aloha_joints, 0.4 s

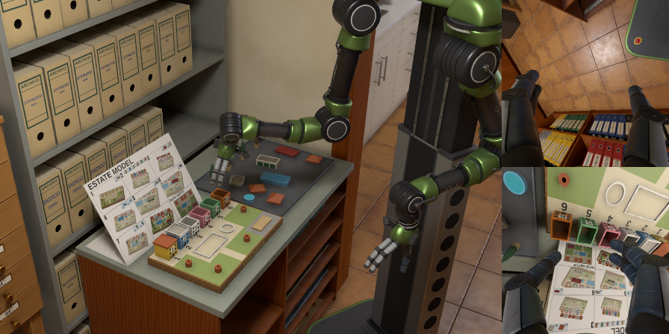R joints 16 2 100 -38 -102 -70, 467 -404 968, 24 -8 -97, 62 78 9, 71, tips 0 -45 145, 12 43 147, -12 43 147. L joints -3 -41 125 0 -99 2, 236 216 922, 43 0 -90, -90 1 -43, 126, tips 0 75 145, 12 -74 147, -12 -74 147. Torso joints 792. Base. Camera 1261 1211 2095, -42 -74 -52, -87 49 0
[-0.047, -0.707, 2.183, 0.007, -1.725, 0.043, 1.00, 0.000, 0.075, 0.145, 0.012, -0.074, 0.147, -0.012, -0.074, 0.147, 0.283, 0.030, 1.737, -0.662, -1.774, -1.222, 0.56, 0.000, -0.045, 0.145, 0.012, 0.043, 0.147, -0.012, 0.043, 0.147, 0.792, 0.000, 0.000, 0.000]

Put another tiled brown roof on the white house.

[-0.048, -0.707, 2.183, 0.007, -1.726, 0.044, 1.00, 0.000, 0.075, 0.145, 0.012, -0.074, 0.147, -0.012, -0.074, 0.147, 0.562, -0.173, 1.947, -0.524, -1.923, -0.744, 0.57, 0.000, -0.045, 0.145, 0.012, 0.043, 0.147, -0.012, 0.043, 0.147, 0.792, 0.000, 0.000, 0.000]
